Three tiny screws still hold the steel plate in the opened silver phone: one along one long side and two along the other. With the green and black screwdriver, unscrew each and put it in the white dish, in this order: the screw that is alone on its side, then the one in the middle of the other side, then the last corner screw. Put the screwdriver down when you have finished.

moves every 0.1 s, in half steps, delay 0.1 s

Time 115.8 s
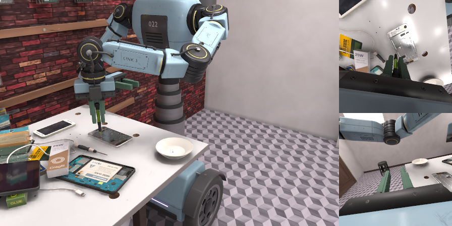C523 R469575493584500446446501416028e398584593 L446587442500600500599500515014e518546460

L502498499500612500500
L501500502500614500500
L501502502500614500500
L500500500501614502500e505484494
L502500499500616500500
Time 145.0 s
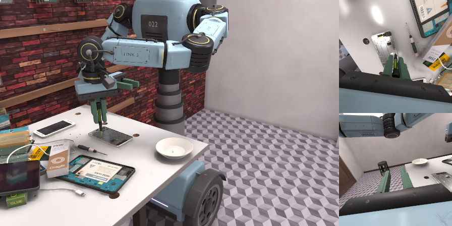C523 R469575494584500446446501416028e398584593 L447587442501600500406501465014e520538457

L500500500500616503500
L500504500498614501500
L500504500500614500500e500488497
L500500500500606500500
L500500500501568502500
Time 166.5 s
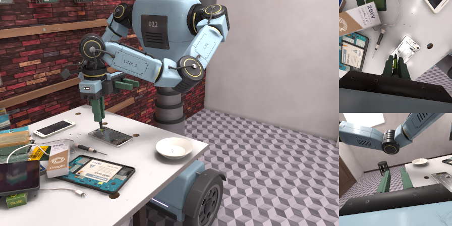C523 R469575493584500446446501416028e398584593 L446585443499600500519500598014e513557467

L500488500
L500494500
hold
hold
hold
L501502502500522500500e509488488
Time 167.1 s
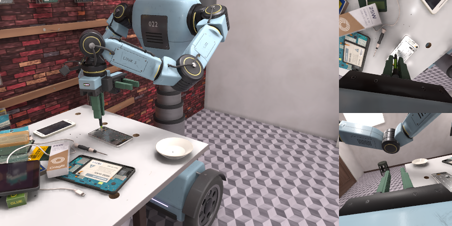C523 R469575493584500446446501416028e398584593 L446582443500600500519500598014e513556466

L501502502500548500500e521472477
L500502500500576500500e529450466
L501504502501598502500e530440463
L504506502503608500500
L504506502503610500500e513476488
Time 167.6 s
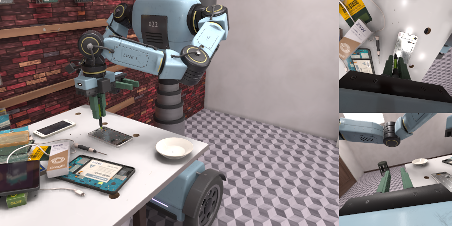C523 R469575494584500446446501416028e398584593 L446583443500600499565501576014e518547460

L501506502500608500500
L501504502500610500500
L501506502500610500500
L503506500501608502500
L503506500501610502500
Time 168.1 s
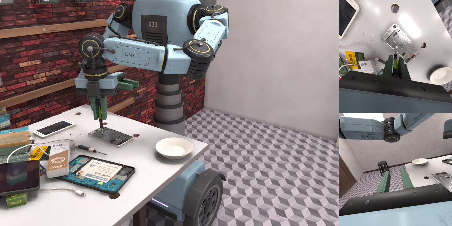C523 R469575493584500446446501416028e398584593 L447585444500600500599500484014e520543458

L503504500500606500500e504486495
L501504502500588500500
L500502500500562500500
L500502500500534500500
hold
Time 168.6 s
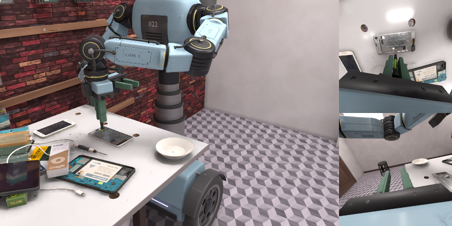C523 R469575493584500446446501416028e398584593 L448586444500600501554500416014e521541457

hold
hold
L499504498
L497508500
L497508500
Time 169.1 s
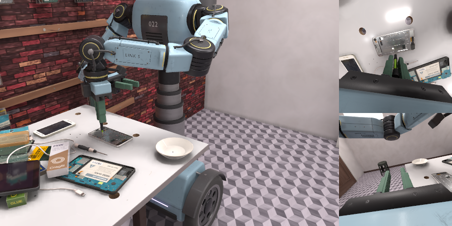C523 R469575493584500446446501416028e398584593 L447586444500600500549500413014e521541457

hold
hold
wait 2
L500504500
L500506500
L501506502
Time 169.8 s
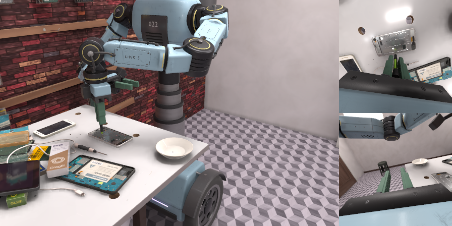C523 R469575493584500446446501416028e398584593 L447588444500600500549500413014e520541457

hold
L500504500
hold
hold
L500504500500522500500
L502504499500560500500
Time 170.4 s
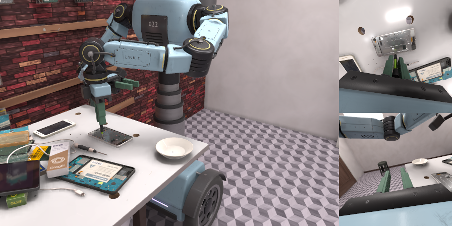C523 R469575494584500446446501416028e398584593 L447588444500600500548500412014e520541457

L502504499501586502500
L500506497501594502500
L500506497500596500500
L500506497500598500500
L500506497500598500500
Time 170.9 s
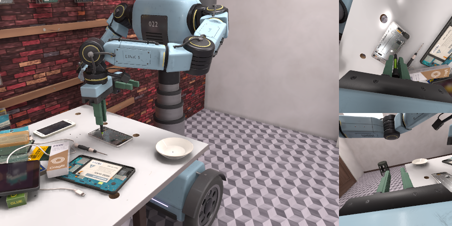C523 R469575494584500446446501416028e398584593 L447588443500600500471501404014e521540457

L502504496498598501500
L499506496498596501500
L499506496500596500500
L498504497500596500500
L498504497500598500500
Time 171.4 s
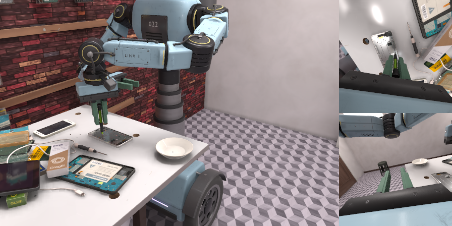C523 R469575494584500446446501416028e398584593 L447588443501600500407501463014e521538457

L499506498500596500500
L499506498500596503500
L499504498500598503500
L497504500500598500500
L497506500500580500500
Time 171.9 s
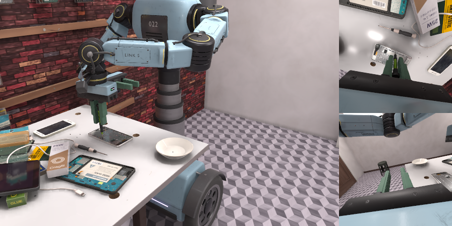C523 R469575494584500446446501416028e398584593 L447588443500600500413500549014e521537456

L499504498500542500500
hold
hold
hold
hold
L500506500500488500500
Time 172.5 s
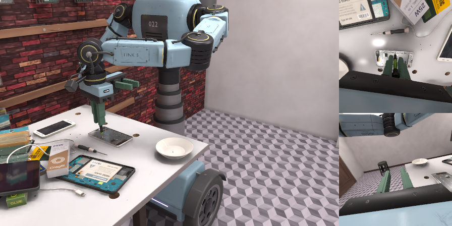C523 R469575494584500446446501416028e398584593 L446588442500600500429500571014e520536456

L502504499500454500500
L504504499500422500500
L504504499500408500500
L504506499499406498500
L503504500500406497500
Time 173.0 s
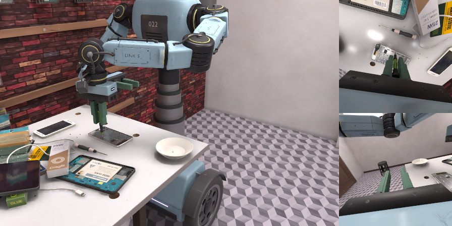C523 R469575494584500446446501416028e398584593 L447588442500600500405500530014e521538457

L503504500502406499500
L504504502500404500500
L504504502500406500500
L504504502502406499500
L502506503502406499500
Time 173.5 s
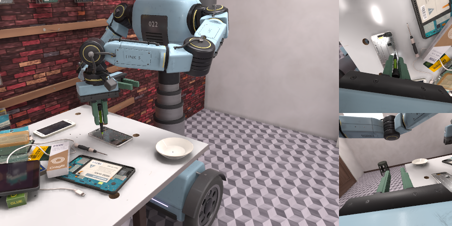C523 R469575494584500446446501416028e398584593 L447588443500600500415500447014e521541457

L502504503500404497500
L502504503500404497500
L501504504500406500500
L501504504500406500500
L500506503502406499500
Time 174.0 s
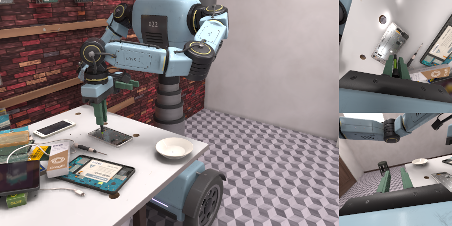C523 R469575494584500446446501416028e398584593 L448588443500600500486500401014e521544458

L500504503502404499500
L500504503500406500500
L500506503500406500500
L497504502502406499500
L497504502502404499500
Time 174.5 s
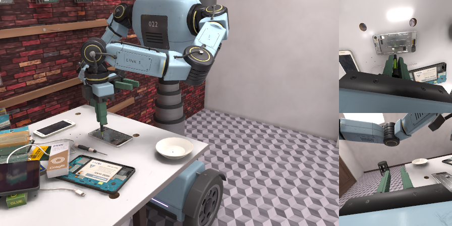C523 R469575494584500446446501416028e398584593 L448588444500600500566500425014e520549460

L498506501500404500500
L498506501500406500500
L497504500500406500500
L496504498502404499500
L496504498500404500500
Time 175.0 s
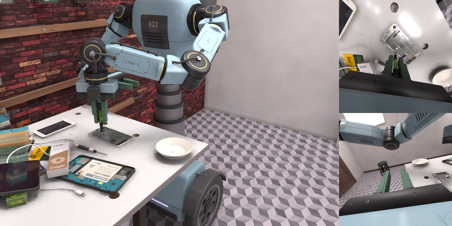C523 R469575494584500446446501416028e398584593 L447588444500600500600500501014e517553463

L497504500500406500500
L499504498500404500500
L498504497500406500500
L499504496500404500500
L500506497500404500500
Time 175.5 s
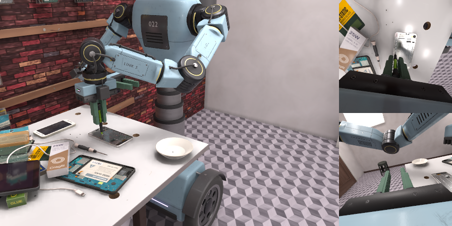C523 R469575494584500446446501416028e398584593 L446588444500600500564500577014e514557466

L500506497500412500500
L500506497500444500500
L500506497500478500500
hold
L502506499499498498500
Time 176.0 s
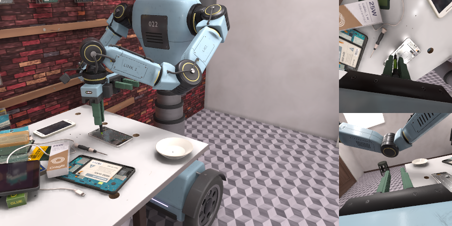C523 R469575494584500446446501416028e398584593 L446588443499600500510500600014e512560469

hold
hold
L502504499
L502502499
hold
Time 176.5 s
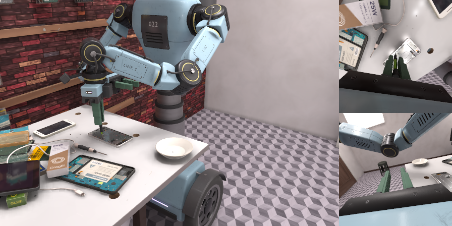C523 R469575494584500446446501416028e398584593 L446588443499600500509501600014e512560469

L502500499
hold
L500498500
hold
L499496498
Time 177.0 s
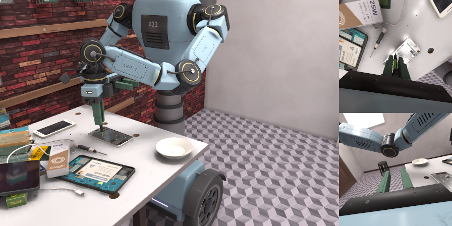C523 R469575493584500446446501416028e398584593 L446588443500600500509500600014e512560469

L499496498
L500496500
Le504494495
L500496500
L500494500
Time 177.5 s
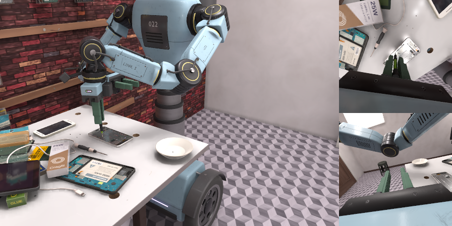C523 R469575493584500446446501416028e398584593 L446587443500600499509501600014e512560469

L500492500
L500488500e503488490
L500484500e506482485
L500484500e504484489
L500488500e502490493
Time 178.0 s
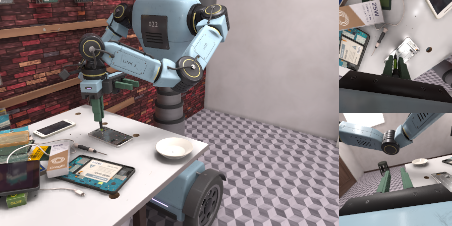C523 R469575493584500446446501416028e398584593 L446584443500600499509501600014e512557467

L500494500
hold
hold
hold
L500486500e502486493
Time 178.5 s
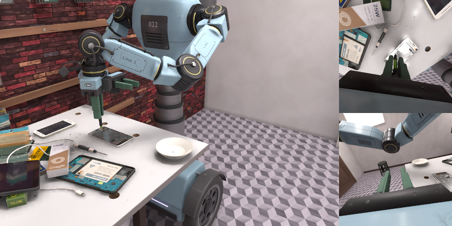C523 R469575493584500446446501416028e398584593 L446583443500600499509501600014e513556466

L501474502500506500500e505476486
L506472511500540500500e518468477
L511482522500578500500e537456465
L516488525503598500500e547438460
L519492528503606500500e549428461
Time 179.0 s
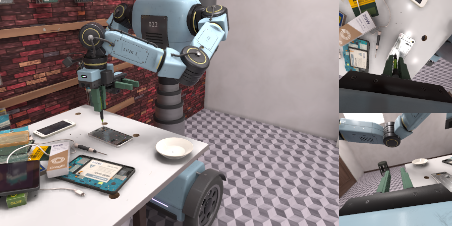C523 R469575493584500446446501416028e398584593 L448577446500600499545501589014e516549461

L518494531503608500500e540434470
L519494533503610500500e531458482
L520494530503610500500
L519494528500610500500
L517494530500608500500
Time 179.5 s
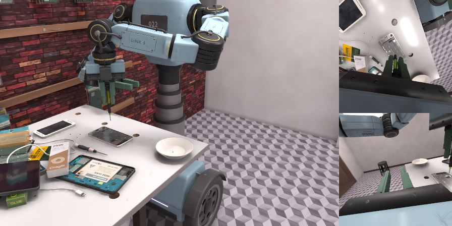C523 R469575493584500446446501416028e398584593 L453576454499600500600501509014e526536454

L517492530500610500500
L517494530500610500500
L519494528500610500500
L517494530500608500500e512490496
L517492530500608500500e512488496
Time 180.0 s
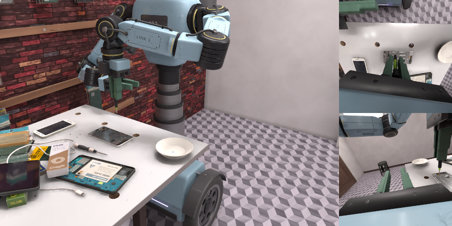C523 R469575493584500446446501416028e398584593 L457574462500600500560500420014e530535453

L516492528500610500500e512488496
L516494528502610499500
L517494530502610499500
L519494528501608502500
L519494528501608502500
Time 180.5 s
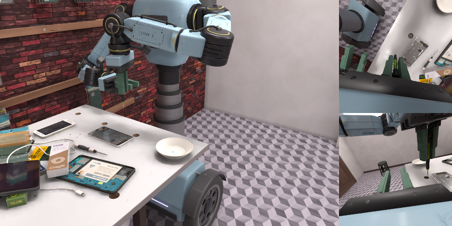C523 R469575493584500446446501416028e398584593 L462572470501600500463500407014e533532453

L517494530500608500500
L517492530500610500500
L517492530500610500500
L516494528501608502500e506484498
L516494528501608502500e509464496
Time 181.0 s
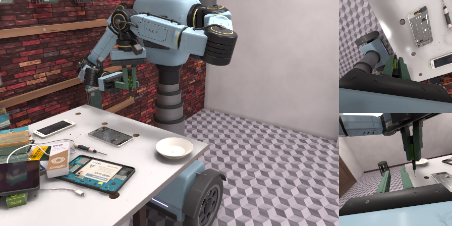C523 R469575493584500446446501416028e398584593 L467571478500600500402500482014e535532452

L518494531500606500500e509472496
L517494537500596500500e502490499
L507496547501558502500
L496498555500522500500
L479500548
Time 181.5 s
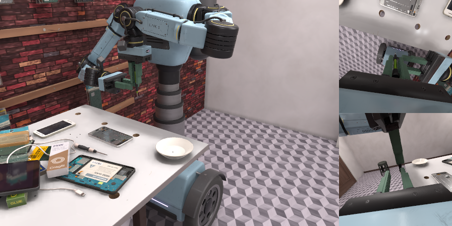C523 R469575493584500446446501416028e398584593 L470569488500600499416500554014e536527452

L467500532
L472500519
L483500510
L491500504
hold
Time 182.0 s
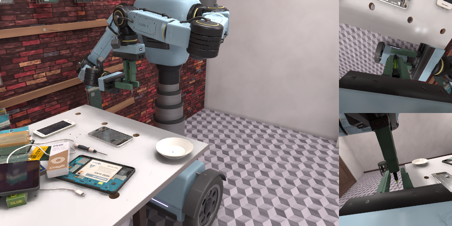C523 R469575494584500446446501416028e398584593 L464569495500600499416501555014e526527454

L500500500
hold
R500500500500500500472
hold
hold
hold
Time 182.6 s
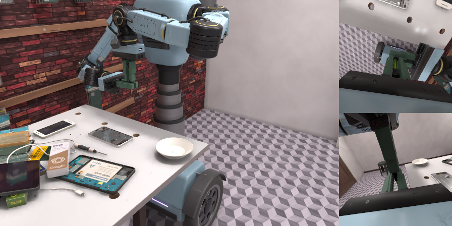C523 R469575493584500446446501416009e398584593 L464569495500600499416501555014e525527454

hold
R500500500498500501500
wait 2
L500500500502500499514
R501500502
hold
